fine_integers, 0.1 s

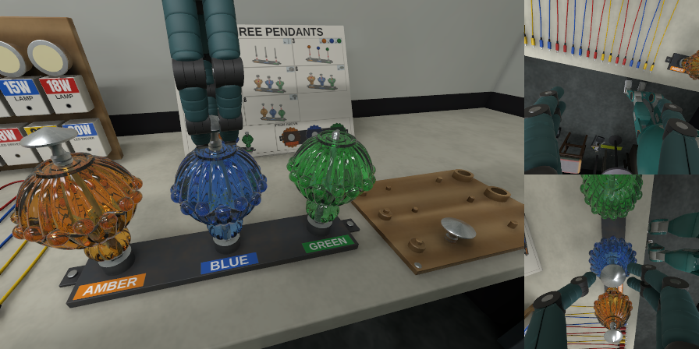R 396 -44 181, 0 0 -100, -100 4 0, 43, tips 0 -31 146, 12 30 147, -12 30 147. L 335 372 292, 0 0 -100, 7 -100 0, 126, tips 0 75 145, 12 -74 147, -12 -74 147. Base. Head -18 32. Camera 193 -28 243, 80 -26 -53, -31 -95 0
39641,-4434,18101,21685,-22657,-19,4315,0,-3074,14562,1151,2951,14656,-1151,2951,14695,33528,37176,29188,31388,1097,-40,12610,0,7514,14545,1152,-7406,14654,-1151,-7406,14654,0,0,0,-3117,5633

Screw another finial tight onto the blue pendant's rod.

39665,-4341,18101,26559,-16599,-117,4308,0,-3081,14557,1152,2965,14651,-1151,2961,14689,33522,37181,29212,31387,1095,-39,12610,0,7514,14544,1152,-7406,14654,-1151,-7406,14654,-7,1,0,-3114,5631
